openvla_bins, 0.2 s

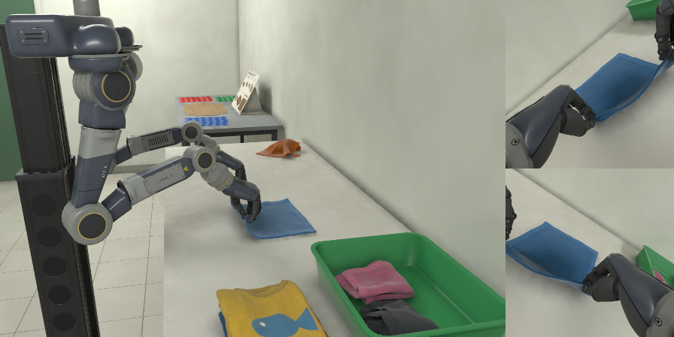R -18 131 1226, 5 87 48, 97 -17 20, 0, tips 16 42 125, 21 54 127, 4 52 126, -13 48 121, -28 49 109. L -60 72 1421, 10 97 22, -99 11 -2, 0, tips 9 -39 124, 17 -53 126, 4 -53 125, -12 -47 121, -28 -49 109. Base. Camera 1377, -1 -95 -31

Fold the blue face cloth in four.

145 111 127 127 124 139 1 128 128 128 128 128 128 128 128 128 128 128 128 128 128 128 145 111 127 127 125 138 0 128 128 128 128 128 128 128 128 128 128 128 128 128 128 128 128 128 128
